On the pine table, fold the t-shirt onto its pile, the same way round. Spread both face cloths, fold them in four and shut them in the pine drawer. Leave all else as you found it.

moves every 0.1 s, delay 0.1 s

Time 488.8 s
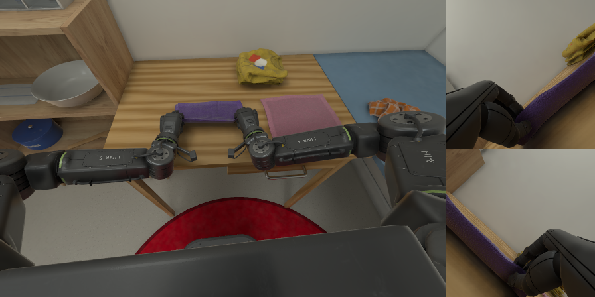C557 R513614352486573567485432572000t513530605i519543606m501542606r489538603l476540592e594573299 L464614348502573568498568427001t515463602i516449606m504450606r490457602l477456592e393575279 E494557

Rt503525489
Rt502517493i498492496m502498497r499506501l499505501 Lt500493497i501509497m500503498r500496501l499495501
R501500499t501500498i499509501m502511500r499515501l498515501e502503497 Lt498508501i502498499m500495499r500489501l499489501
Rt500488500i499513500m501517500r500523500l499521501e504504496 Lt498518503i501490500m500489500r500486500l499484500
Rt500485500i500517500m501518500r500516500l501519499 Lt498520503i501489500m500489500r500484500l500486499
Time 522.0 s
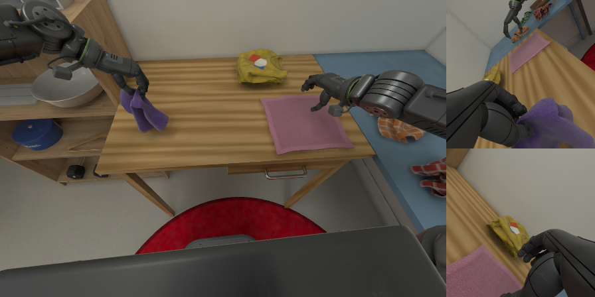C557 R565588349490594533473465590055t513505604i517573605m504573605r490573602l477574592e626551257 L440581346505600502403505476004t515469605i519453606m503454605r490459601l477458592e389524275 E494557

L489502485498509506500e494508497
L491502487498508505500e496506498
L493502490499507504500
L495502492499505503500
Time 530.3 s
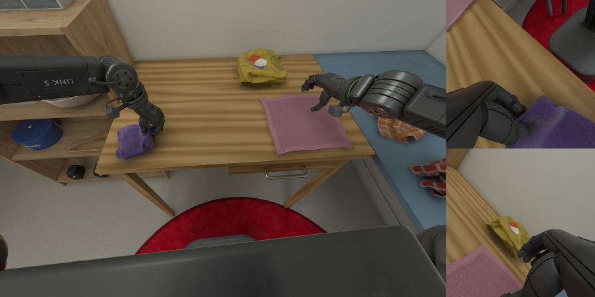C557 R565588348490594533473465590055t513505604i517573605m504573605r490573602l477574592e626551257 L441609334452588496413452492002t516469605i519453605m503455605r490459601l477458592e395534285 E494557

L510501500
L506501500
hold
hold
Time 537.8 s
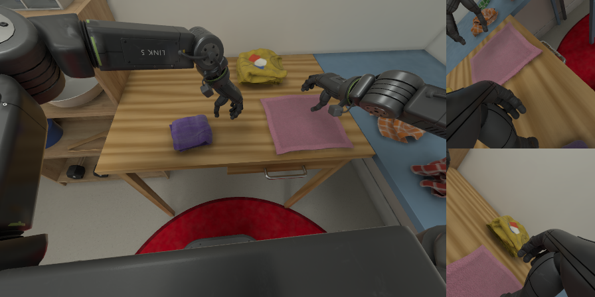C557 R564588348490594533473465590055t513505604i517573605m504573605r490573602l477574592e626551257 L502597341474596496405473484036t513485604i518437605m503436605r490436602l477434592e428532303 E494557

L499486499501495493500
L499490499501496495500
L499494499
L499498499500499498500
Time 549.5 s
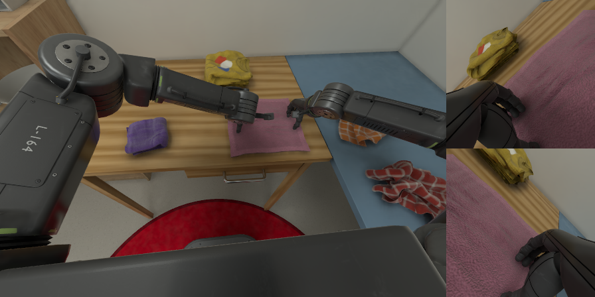C557 R562614357500600501491499600044t512507605i518564605m503565605r490564602l477570592e618558281 L512614352500600502510502401043t512490604i517435605m504434605r490436602l477435592e447540309 E494557

Rt500505500i500495500m500495500r500495500 Lt500495500i500505500m500505500r500505500l500505500
Rt500505500i500495500m500495500r500495500 Lt501495500i500505500m500505500r500505500l500505500
Rt500505500i500495500m500495500r500495500 Lt501495500i500505500m500505500r500505500l500505500
Rt500506500i500495500m500495500r500495500 Lt501495500i500505500m500505500r500505500l500505500
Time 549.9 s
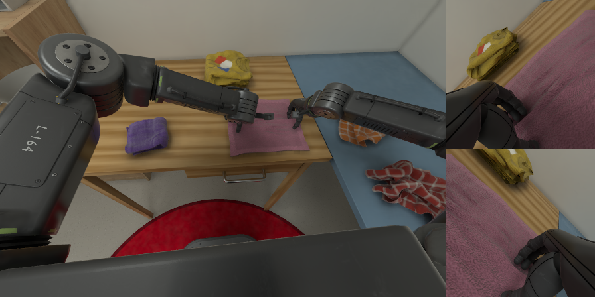C557 R562614357500600501491499600037t512509605i518558605m503559605r490558602l477575592e618558281 L512614352500600502510502401036t512488604i518440605m504440605r490442602l477441592e447540309 E494557

Ri500495500m500495500r500495500 Lt500494500i500505500m500505500r500506500l500505500
Rt500506500i500495500m500495500r500495500 Li500505500m500505500r500506500l500505500
Rt501506500i500494500m500495500r500495500 Lt500494500i500506500m500504500r500506500l500505500
Rt501506500i500494500m500495500r500495500 Lt500494500i500506500m500504500r500506500l500505500
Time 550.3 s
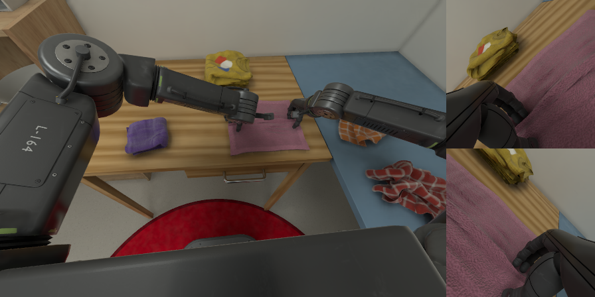C557 R562614357500600501491499600028t512512605i518553606m503553605r490552602l477575592e618558281 L512614352500600502510502401027t512485604i518445606m504445605r490449602l477447592e447540309 E494557

Rt500506500i500494500m500495500r500495500 L499503499t500494500i500506500m500504500r500506500l500505500
Rt500507500i500494500m500495500r500495500 Lt500493500i500506500m500504500r500506500l500505500
Rt500507500i500493500m500495500r500495500 L499504500t500493500i500507500m500504501r500506500l500505500
Rt500507500i500493499m500495500r500495500 Lt500492500i500507500m500504501r500506500l500505500
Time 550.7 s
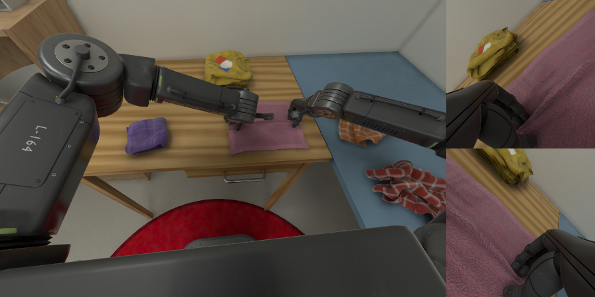C557 R562614357500600502491499600018t512516605i518547606m504547605r490546602l477575592e618558281 L512614352500600502510502401017t512480605i518451606m504450605r490456603l476453592e447539309 E494557

R500503499t500508499i500493498m500495500r500495500 Lt500493500i500508499m500505500r500505499l501506500
Rt500508499i500494498m500495500r500495500 Lt500492500i500508498m500506500
Rt500508500m500495500 Lt500491500i500507498m500506500
Rt500503500i500499500m500497500 L499504499t500496499m500505500r500501500
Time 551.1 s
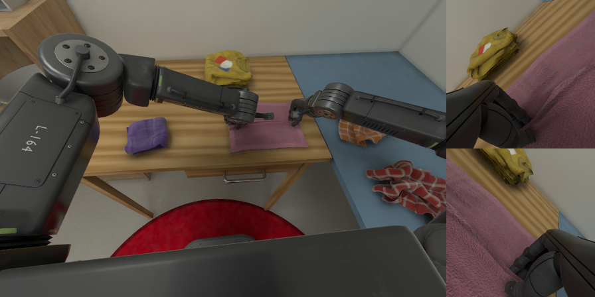C557 R562614357500600501491499600008t512521605i518541605m504542605r490541603l477575592e618558281 L512613352500600502510502401008t512476605i518457606m504455605r489461602l477459592e447539309 E494557

Rt501512497i499496498m500498498l500499500 Lm500506499l500501500
R500504500t502522493i498490496m500494497 Lt501483495i499508497m500504498
Rt503528489i498486493m501493496l500498501 L499504499t502474492i498512495m500505497
Rt503526490 Lt503467487i497514493m500507495
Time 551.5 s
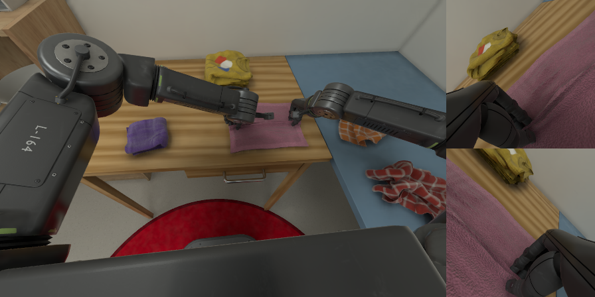C557 R562614357500600501491499600004t513524605i518540605m503540605r490539602l477574592e618558281 L512613352500600502510502401005t512476606i519459605m503458606r489461602l477460592e447539309 E494557

Ri498487494
Rl500501500
Lm502507497
Rt502526490m499493497
L499504500t503470488i496515493
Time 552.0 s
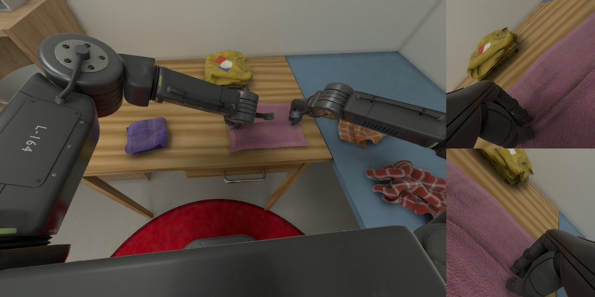C557 R562614357500600502491499600002t513524604i518539605m506540605r490538602l477574592e618558281 L512614352500600502510502401002t513473605i520459605m502458605r489461602l477460592e447539309 E494557

hold
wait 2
Lt503469487m502508496
hold
Lm501508496
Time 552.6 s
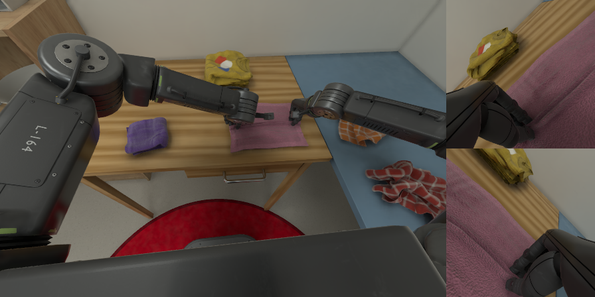C557 R562614357500600502491498600002t513524605i518539605m506539605r490538602l477575592e618558281 L512613352500600502510502401002t513473606i519459605m504458606r489461602l477460592e447539309 E494557

hold
L499504499
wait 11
L499503499
R499501499 L499501499
R499500499 L499500499
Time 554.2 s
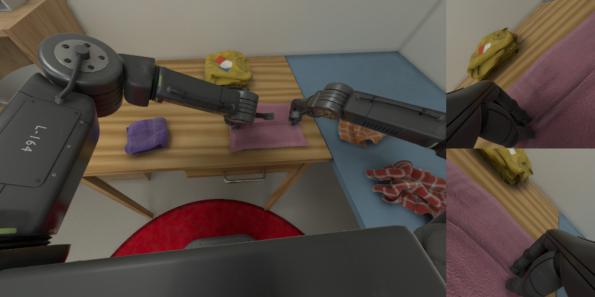C557 R562614357500600502491498600002t513524605i518539604m506539605r490538602l477575592e618558281 L512613352500600502510502401002t513473606i519459605m503458606r489461602l477460592e447539309 E494557

R499497499 L499498499
R499495499m498493496 L499495499
R499492499501500501500 L499493499501500500500
R499491499t502527490 L499491499
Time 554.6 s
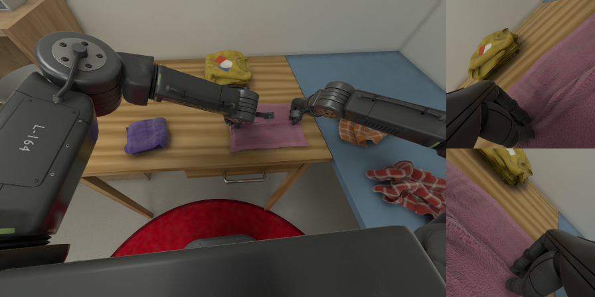C557 R562613356500600501491499600002t513524605i518539605m506540605r490538602l477575592e618557280 L512613352500600502510502401002t513473606i519459605m503457606r489461602l477460592e447539309 E494557

R500491499i497487493m500492496 L499491499
R500491499 L499491499
R500491499 L499492499
R499491499501499500500 L499491499
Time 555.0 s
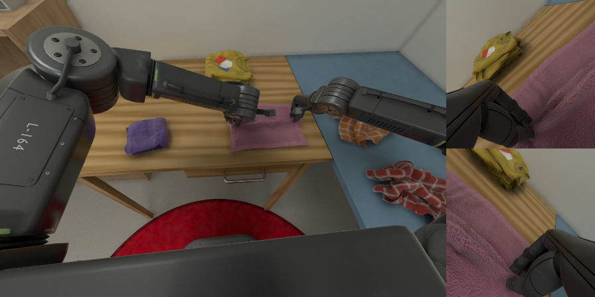C557 R562609356499600502491498600002t513525605i519540605m503539605r490538602l477575592e618556280 L512609352500600503510503401002t513473606i519459605m503457606r489462602l477460592e446537309 E494557

R499491499t502526490 L499491499
R499492499 L499492499
R499493499 L499493499501501500500
R499495499 L499495499
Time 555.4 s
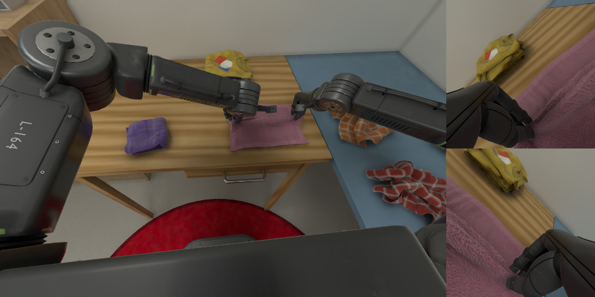C557 R562607356499600503490497599002t513526605i519541605m503539606r490538602l477575592e619555279 L512606352500600503510503401002t513473606i519459605m503457606r489462602l477460592e445535308 E494557

R499496499 L499497499
L499498499500500500500
hold
hold
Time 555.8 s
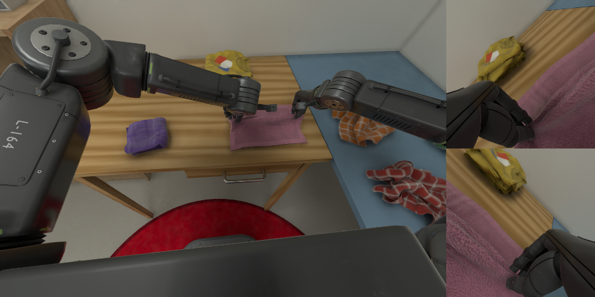C557 R562605356499600503490497599002t513526605i519541605m503539606r490538602l477575592e619555279 L512605352500600503509503400002t513473606i519459605m503457606r489462602l477460592e445535308 E494557

hold
R500498500 L499499500
R500496500 L499497500
R499493501 L499493501
R499490502 L499490501e501492499
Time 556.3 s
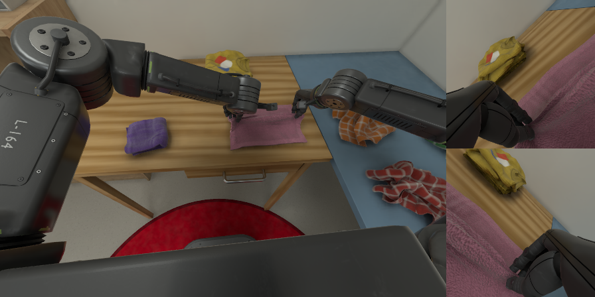C557 R562604357499600503490497599002t513526605i519541605m503539606r490538602l477575592e619555279 L512604352500600503509503400002t513473606i519459605m503457606r489462602l477460592e445534308 E494557

R498486503501501500500 L498487503501500500500e500488498
R498484504 L498484504
R498483505 L497484505
R498483506502500500500 L497483506501500500500
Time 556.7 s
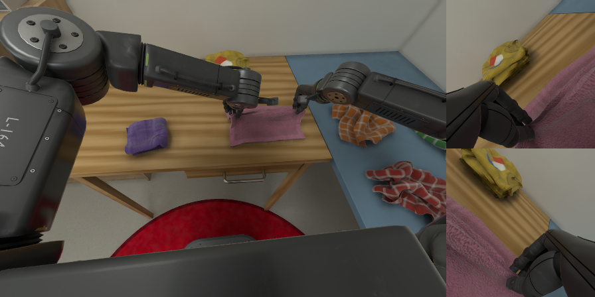C557 R561601358499600503491497600002t513526605i519541605m503539606r490538602l477575592e619554280 L511601353499600504509504400002t513473606i519459605m503457606r489462602l477460592e445532308 E494557

R498484507 L496484507502500500500
R497484507502500500500 L496484507
R497485508502500500500 L496485508502500500500
R496485509503500500500 L495486508502500500500
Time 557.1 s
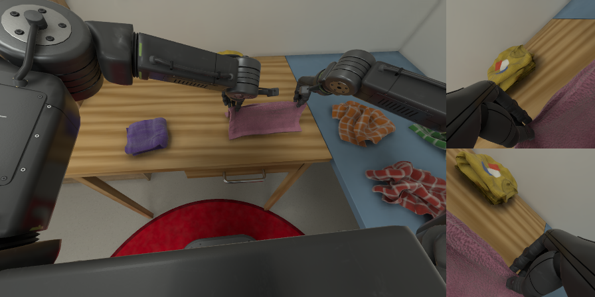C557 R561594360499600505491495599002t513526605i519541605m503540606r490538602l477575592e618553281 L510595356499600505509505401002t513473606i519459605m503457606r489462602l477460592e444529307 E494557

R496485510503500500500 L495486509503499500500
R495485510503500500500 L494486510503500500500
R495486511503500500500 L494486511504500500500
R494487512504500500500 L493487512504500500500
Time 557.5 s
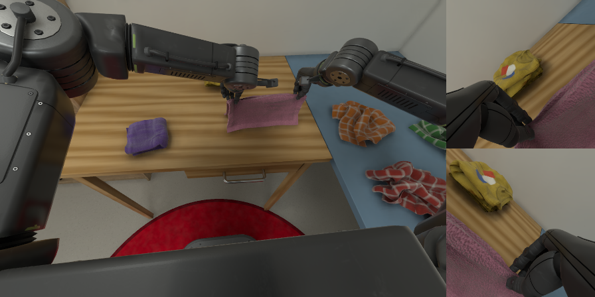C557 R560590364499600508491492599002t513526605i519541605m503540606r490538602l477575592e617553284 L509590359499600508510508401002t513473606i519459605m503457606r489462602l477460592e443527307 E494557

R493488512504500500500 L492488513504500500500
R493489513505500500500 L492490513504500500500
R493492513505500500500 L492492513505500501500
R493494513505500500500 L492494513505500501500e500496499
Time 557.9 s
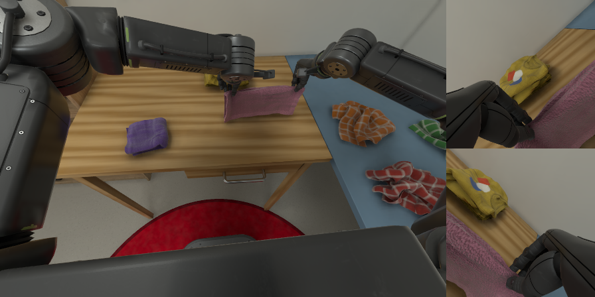C557 R557586369499599513491487599002t513526605i519541605m503540606r490538602l477575592e615552286 L507586364499599512509512401002t513473606i519459605m503457606r489462602l477460592e441526306 E494557

R494495514504500500500 L493495514505500501500e501496499
R494496514504500500500 L493496514505500500500
R494497515505500501500 L493497514505500500500
R494498515505500501500 L493498515505500500500
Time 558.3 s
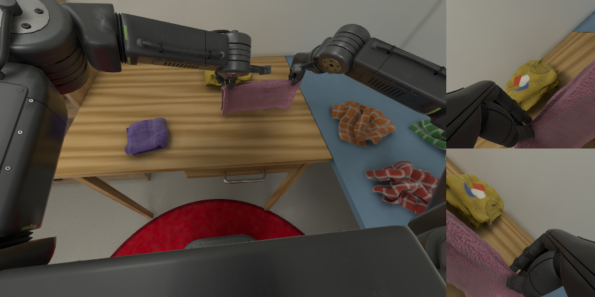C557 R556584374499599517491483598001t513526605i519541605m503540606r490538602l477575592e612553289 L505584369498598518509518402002t513473606i519458605m503457606r489462602l477460592e441525306 E494557

R494498515505500501500 L493498515505500500500
R494498516505500500500e492499510 L493498516505500500500
R494498516506500500500e492497510 L493498516505500501500
R494498517506500500500e492500509 L493499517505500501500
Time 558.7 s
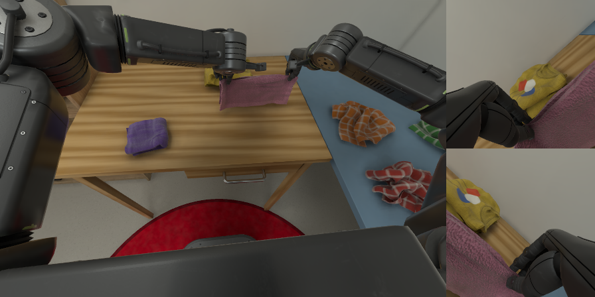C557 R554583378498598522491478597001t513526605i519541605m503540606r490538602l477575592e610553292 L503583374498598522509522403002t513472606i519458605m503457606r489462602l477460592e441526306 E494557

R495499515505500500500e492500509 L494499515505500501500
R496499513504500500500e493503507 L494500513504500500500m501509495
R496500510504500500500e494503506 L495501510504500500500i497516492
R497500508e495502505 L496501507
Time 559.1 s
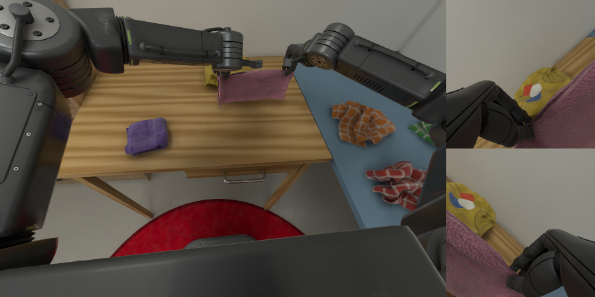C557 R552583385498596527491473596001t513527605i519542605m503540606r490538602l477575592e608553295 L501583380497596527509528404002t513472606i519458605m504457606r489462602l477460592e441527306 E494557

L497501504
hold
hold
hold
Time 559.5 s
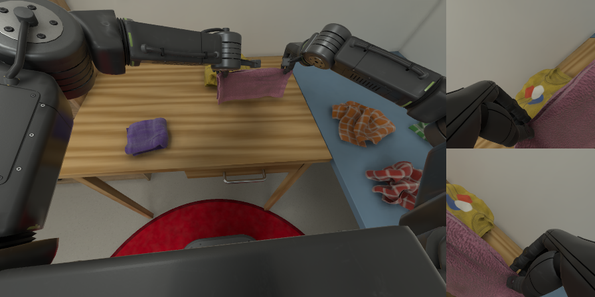C557 R552583387498596529491471595001t513527604i519542605m503540606r490538602l477575592e607554296 L501583382497596529509529405002t513472605i518457606m505456607r489462602l477460592e442528307 E494557

hold
hold
hold
hold
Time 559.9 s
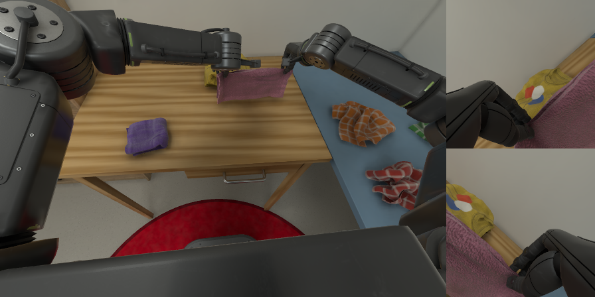C557 R552583387498596529491471595001t513527604i519542605m503540606r490538602l477575592e607554296 L501583382497596529509529405002t513472605i518457606m505456607r489462602l477460592e442528307 E494557

hold
hold
hold
hold
hold
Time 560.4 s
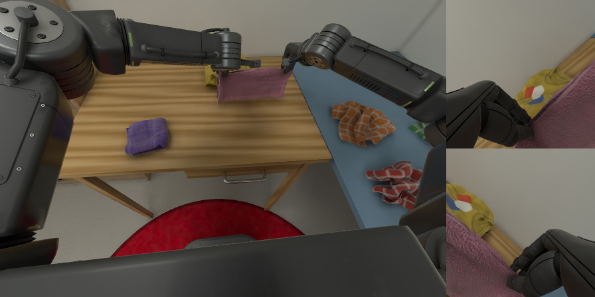C557 R552583387498596529491471595001t513527604i519542605m503540606r490538602l477575592e607554296 L501583382497596529509529405002t513472605i518457606m505456607r489462602l477460592e442528307 E494557

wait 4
R500501498502500500500 L499501498502500500500
R500502498503500500500 L499502498503499500500
R500504497505500501500 L499504497505499500500
R500505496507500501500 L499505496507500501500
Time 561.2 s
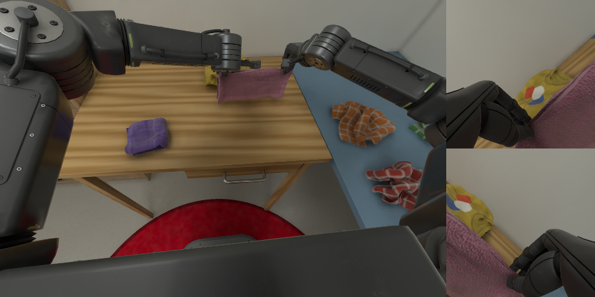C557 R552583386497595531491469595001t513527604i519542605m503540606r490538602l477575592e607554295 L501583382497595530509531405002t513472605i518457606m505456607r489462602l477460592e442528307 E494557

R500506495509500501500 L499507495509500501500
R500508494510500501500 L498508494510500501500
R500508493510500501500 L499509493510500501500e501502500
R500509492510500501500 L499509492510500501500
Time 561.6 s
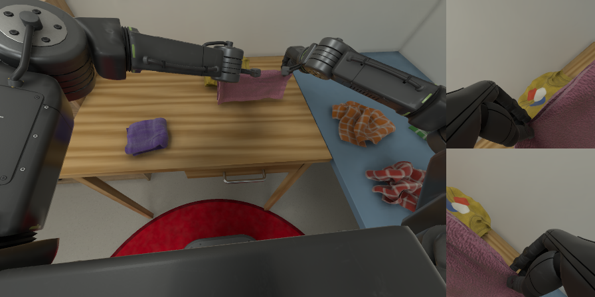C557 R552584386496592539492461592001t514527604i519542605m503540606r490538602l477575592e609557293 L501585381496592539509539408002t513471605i518457606m505456607r489462602l477460592e441529307 E494557

R500509491509500501500 L499509491509500501500
R500509490508500501500 L499508491508500501500
R500509489507499501500 L499508490507500500500
R500508488506499500500 L500509488506501500500
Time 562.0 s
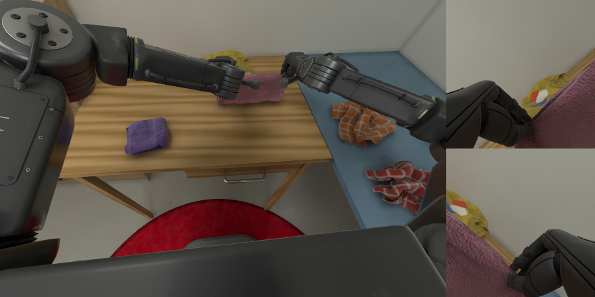C557 R552586384496588547492453588001t514528604i519542606m503541607r490538602l477575592e611559290 L501586379495588547508547412002t513471605i518457606m505456607r489462602l477460592e442530307 E494557

R501508487506499500500 L500509486506502500500
R501508486505499500500 L500508486505502500500
R501509485505499501500 L500508485505502500500
R501508485505498501500 L500508485504502500500e500500500
